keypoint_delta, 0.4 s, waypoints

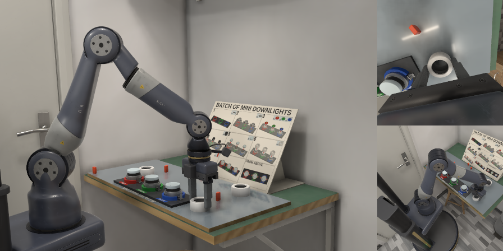R 22 417 1221, 0 100 0, 60 0 -80, 58. Base. Camera 453, 0 16 99, 100 3 0

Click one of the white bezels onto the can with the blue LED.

R484456519506500492494500508 B500500500
